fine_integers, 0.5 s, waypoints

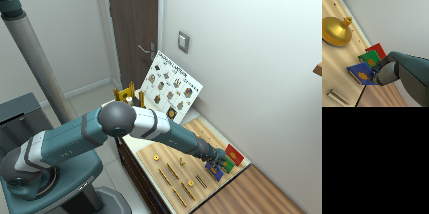R 389 617 96, 31 -3 -95, 10 100 0, 0, tips 15 37 125, 24 53 126, 6 53 126. Base. Camera 529 135 943, -51 45 -73, 64 77 3
38855,61734,9579,1354,28225,-176,30,1486,3747,12476,2410,5258,12586,620,5296,12575,0,0,0

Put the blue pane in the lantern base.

38868,61759,11202,1354,28227,-181,6,1586,4647,12176,2310,4958,12386,620,4996,12375,5,0,2
